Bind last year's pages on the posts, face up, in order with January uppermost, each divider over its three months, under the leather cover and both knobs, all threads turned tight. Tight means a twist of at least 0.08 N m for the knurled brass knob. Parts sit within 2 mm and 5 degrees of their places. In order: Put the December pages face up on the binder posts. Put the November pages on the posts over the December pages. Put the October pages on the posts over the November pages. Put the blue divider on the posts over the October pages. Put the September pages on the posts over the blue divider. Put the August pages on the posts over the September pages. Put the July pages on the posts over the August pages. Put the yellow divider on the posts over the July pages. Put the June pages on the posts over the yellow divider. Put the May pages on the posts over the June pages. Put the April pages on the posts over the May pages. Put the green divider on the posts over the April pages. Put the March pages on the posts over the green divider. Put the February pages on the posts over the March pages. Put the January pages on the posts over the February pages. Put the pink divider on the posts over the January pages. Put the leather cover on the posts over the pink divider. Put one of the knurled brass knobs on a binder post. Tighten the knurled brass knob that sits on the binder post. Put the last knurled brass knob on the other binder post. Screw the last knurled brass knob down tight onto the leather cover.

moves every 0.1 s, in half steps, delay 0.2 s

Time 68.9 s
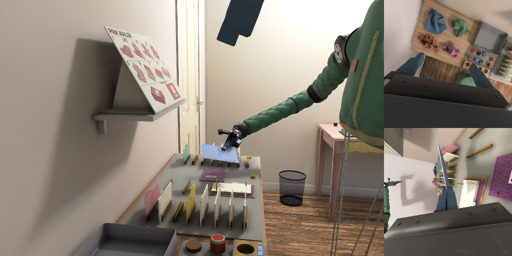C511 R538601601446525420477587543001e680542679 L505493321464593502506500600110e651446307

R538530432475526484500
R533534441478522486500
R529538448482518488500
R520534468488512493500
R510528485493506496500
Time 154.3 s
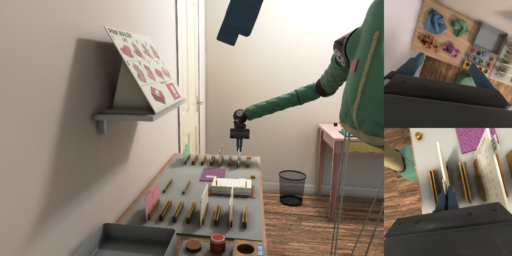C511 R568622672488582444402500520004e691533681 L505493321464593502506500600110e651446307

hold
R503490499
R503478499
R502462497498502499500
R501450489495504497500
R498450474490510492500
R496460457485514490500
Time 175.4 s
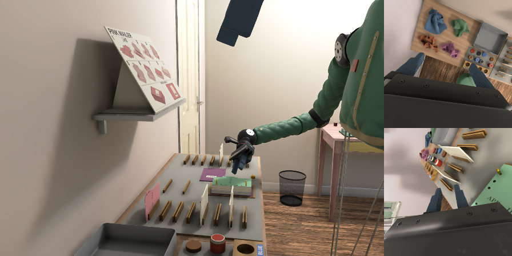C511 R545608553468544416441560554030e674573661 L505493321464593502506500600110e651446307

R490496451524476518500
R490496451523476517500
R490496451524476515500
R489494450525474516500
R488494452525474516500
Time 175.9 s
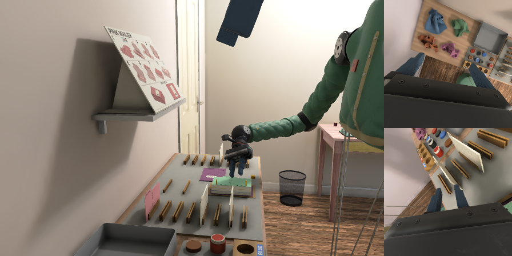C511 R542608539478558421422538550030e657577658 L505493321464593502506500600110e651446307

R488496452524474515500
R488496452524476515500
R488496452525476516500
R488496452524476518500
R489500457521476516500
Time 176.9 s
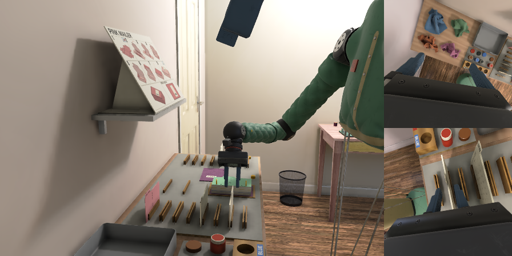C511 R535612516489582443402501521030e623585643 L505493321464593502506500600110e651446307

R503534504
R501520503500500500500
hold
R502500501
hold
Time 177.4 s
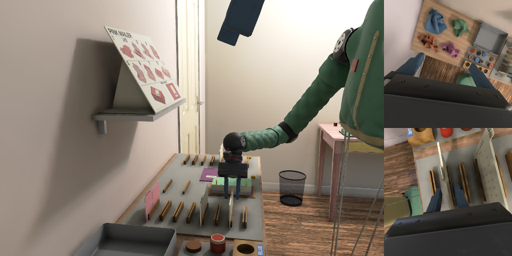C511 R535622515489582444402500520030e625587640 L505493321464593502506500600110e651446307

hold
R503498502500500500470
hold
hold
hold
hold
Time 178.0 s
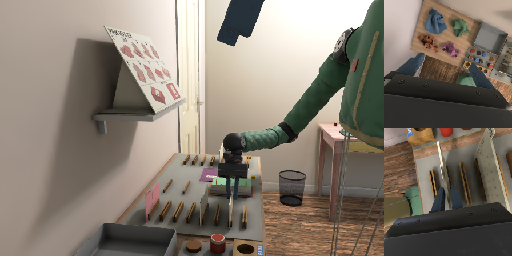C511 R535622516489582444402500520005e625588640 L505493321464593502506500600110e651446307

hold
R502490501
R501478503
R503464504498502499500
R505454507497502498500
R506458517492506493500
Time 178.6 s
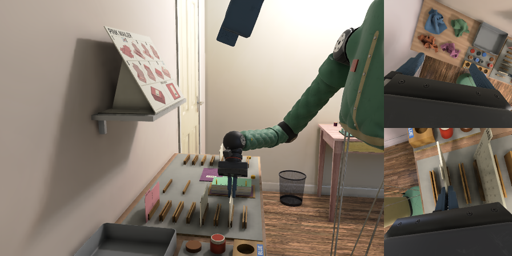C511 R535620516489582444402500520004e625587640 L505493321464593502506500600110e651446307

R510468528486510488500
R514482537480514482500
R516492545477518480500
R518498546475520479500
R518498546476520477500
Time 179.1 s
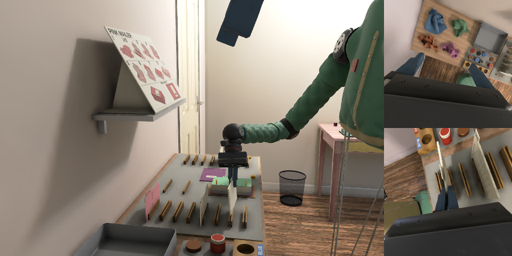C511 R537612522491576436405513528004e629584646 L505493321464593502506500600110e651446307

R516498545474520477500
R513498546474520477500
R514498549475520479500
R514498549475518479500
R516498550476518477500
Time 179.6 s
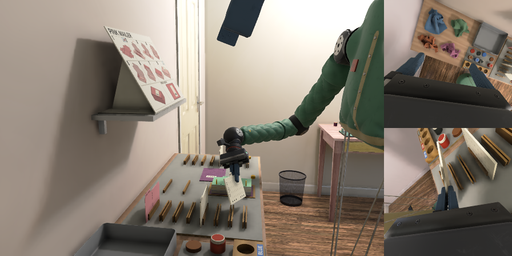C511 R541612533492561421416539539004e644581653 L505493321464593502506500600110e651446307

R514498549476520477500e551498508
R514498549476520477500
R515498547474520477500
R514496549476520477500
R512498548475520479500
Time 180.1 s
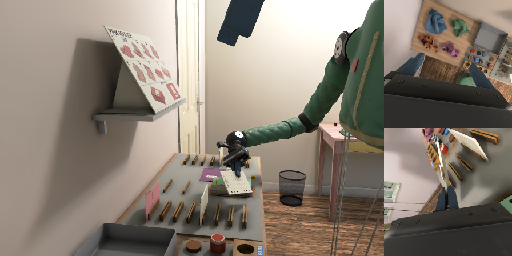C511 R544612546488545411434563541004e659578657 L505493321464593502506500600110e651446307

R510496544477524480500
R510498540478526481500
R506498538481528485500
R505498537483530486500
R504496534483532486500
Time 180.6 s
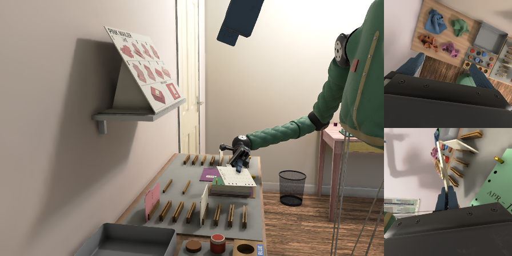C511 R547611557476529407455581537004e673576658 L505493321464593502506500600110e651446307

R503498536484532484500
R505500537484532484500
R505498537483532486500
R505498537483532486500
R505500537483532486500
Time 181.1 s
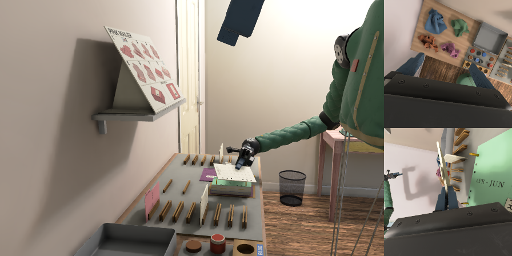C511 R547611566453520414477591534004e688575656 L505493321464593502506500600110e651446307

R505500537483530486500
R505500537483530486500
R504506534486528488500
R504514530488524489500
R504520518492514493500
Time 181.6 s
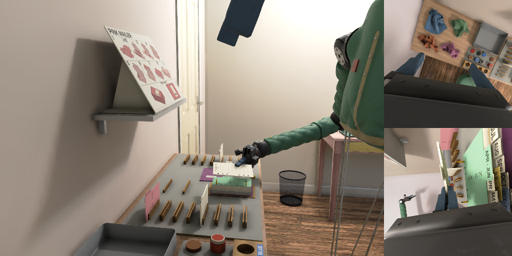C511 R548612576433516427497597523004e701575652 L505493321464593502506500600110e650446307

R503522511495508497500
R502516505
hold
R502500501
hold
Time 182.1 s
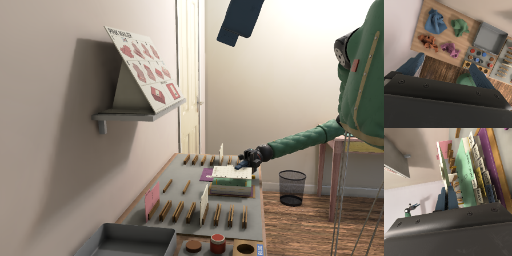C511 R549617579427515433504598518004e707577647 L505493321464593502506500600110e650447307

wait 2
R501502503
R501506503
R501510503500500500500
R503514504
R503518502
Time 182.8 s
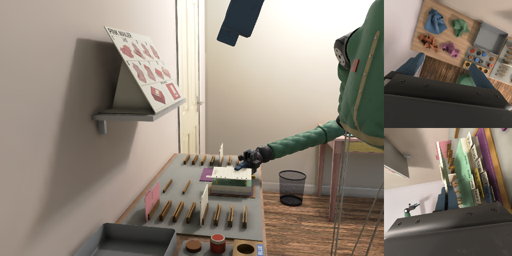C511 R549618579427515433504598518004e707578646 L505493321464593502506500600110e650446307

R502520501
R502518501501500498500
R503514504
R503506504
hold
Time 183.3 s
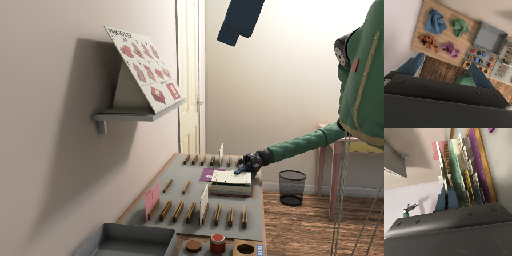C511 R549623579428516433504598518004e707580644 L505493321464593502506500600110e650446307

hold
R503498502500500500510
R503498502500500500509
hold
hold
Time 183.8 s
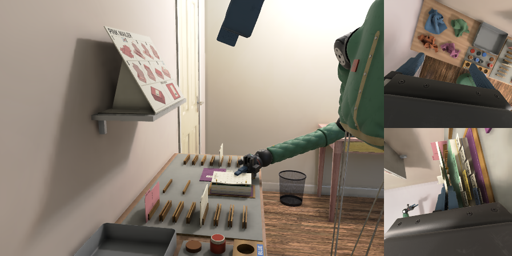C511 R549623579428516433504598518013e707581643 L505493321464593502506500600110e650446307

R501498503
R504498509
R510498519
R516498534
R519498547e522494494
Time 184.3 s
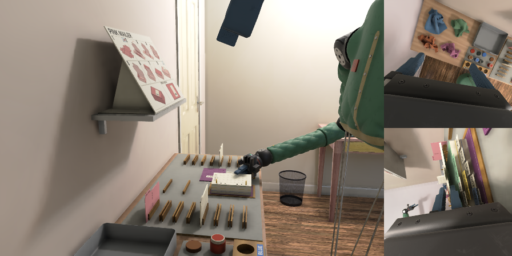C511 R549623580428516433504598518013e707580644 L505493321464593502506500600110e650446307

R523496554e525490496
R524494552e522488501
R516490541e514486508
R511492529e508490507
R506494515e503494504
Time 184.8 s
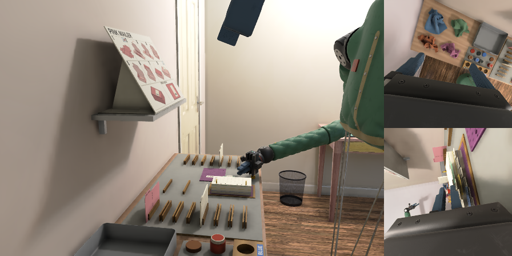C511 R554623592428516433504598519013e713577643 L505493321464593502506500600110e650446307

R503496506e499500502
Re497502501
R502498501
R502496501
R503490504503496504500
R502480508506494506517
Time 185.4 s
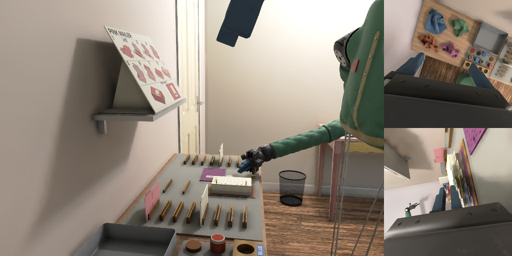C511 R555622594428516433504598519013e714576644 L505493321464593502506500600110e650447307

R499470518513488510500
R498466529518482512500
R496470544522476514500
R493478553524474515500
R494482556523474517500
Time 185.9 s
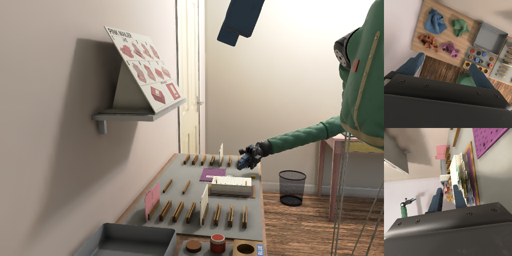C511 R555617597432518429497596527030e712572649 L505493321464593502506500600110e650447307

R493480558524474518500
R495482554525476516500
R494482556525476516500
R496484557523474517500
R493484558523474517500
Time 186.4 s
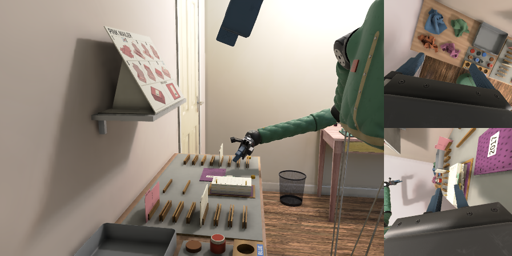C511 R553612611447526419475586544030e704565659 L505493321464593502506500600110e650447307

R493484558525474516500
R494484556525476516500
R495482559525474516500
R495484559524476515500
R492482560523476517500
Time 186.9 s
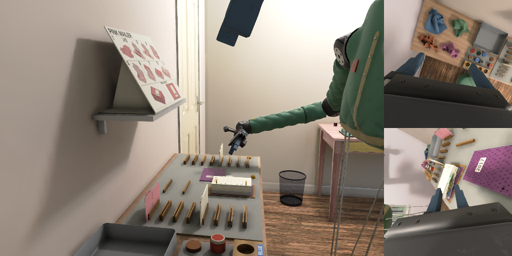C511 R551608626461538416452570553030e695558667 L505493321464593502506500600110e650447307

R493486558523476517500
R492484560525474516500
R495488559525474516500
R494490561525474516500
R493498558524476515500
